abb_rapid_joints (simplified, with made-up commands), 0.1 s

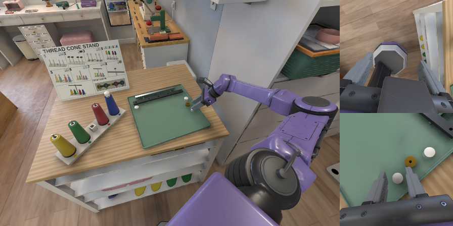R joints 104 99 58 86 110 60 -84, 459 -552 52, 49 38 -79, 61 -79 0, 39. L joints 137 66 55 119 74 109 -134, 427 278 228, 0 0 -100, 56 -83 0, 94. Torso joints 685. Base. Camera 108 -53 640, 50 -45 -74, -67 -74 0
T_ROB_R: MoveAbsJ [104.2,99.2,58.0,86.3,109.7,60.4,-84.5], v10, fine, tool0;
T_ROB_R: g_MoveTo 38.9;
T_ROB_L: MoveAbsJ [136.6,66.5,55.1,118.9,73.8,109.0,-133.8], v10, fine, tool0;
T_ROB_L: g_MoveTo 94.0;
Set_torso [685.1];
Set_base [0.0,0.0,0.0];

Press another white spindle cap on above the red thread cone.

T_ROB_R: MoveAbsJ [103.9,97.5,54.2,85.0,114.2,56.4,-86.5], v200, fine, tool0;
T_ROB_L: MoveAbsJ [136.6,66.5,55.0,118.9,73.8,109.0,-133.9], v10, fine, tool0;
Set_base [0.2,0.0,0.0];
